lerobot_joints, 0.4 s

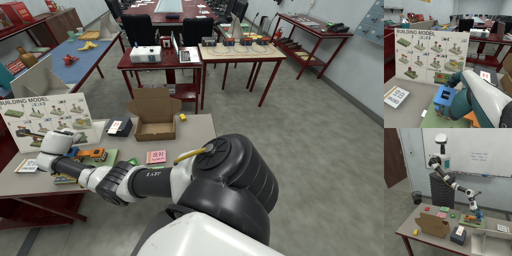R joints 47 -9 41 -37 -48 91, 739 -175 164, 50 28 -82, 49 -87 0, 44, tips 15 17 124, 24 76 125, 6 77 125, -10 43 56, -22 42 51. Torso joints 426. Base. Head -65 48. Camera 28 -72 730, 28 -60 -74, -90 -43 0
{"j1.pos": 47.4, "j2.pos": -8.9, "j3.pos": 41.3, "j4.pos": -36.7, "j5.pos": -48.0, "j6.pos": 91.3, "grip.pos": 46, "thumb_x.pos": 15.0, "thumb_y.pos": 17.3, "thumb_z.pos": 124.3, "index_x.pos": 23.8, "index_y.pos": 76.4, "index_z.pos": 125.3, "middle_x.pos": 6.3, "middle_y.pos": 76.8, "middle_z.pos": 125.0, "ring_x.pos": -9.9, "ring_y.pos": 43.1, "ring_z.pos": 55.7, "little_x.pos": -21.9, "little_y.pos": 41.9, "little_z.pos": 50.8, "t1.pos": 426.3, "forward.pos": 0.0, "left.pos": 0.0, "turn_left.pos": 0.0, "pan.pos": -64.5, "tilt.pos": 48.0}

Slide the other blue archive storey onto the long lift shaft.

{"j1.pos": 48.2, "j2.pos": -8.7, "j3.pos": 36.3, "j4.pos": -38.9, "j5.pos": -44.5, "j6.pos": 94.9, "grip.pos": 31, "thumb_x.pos": 17.1, "thumb_y.pos": 43.5, "thumb_z.pos": 118.2, "index_x.pos": 21.9, "index_y.pos": 62.3, "index_z.pos": 123.2, "middle_x.pos": 5.9, "middle_y.pos": 65.7, "middle_z.pos": 122.0, "ring_x.pos": -10.0, "ring_y.pos": 43.2, "ring_z.pos": 55.3, "little_x.pos": -21.5, "little_y.pos": 42.0, "little_z.pos": 50.9, "t1.pos": 426.3, "forward.pos": 0.1, "left.pos": 0.0, "turn_left.pos": 0.0, "pan.pos": -64.5, "tilt.pos": 48.0}
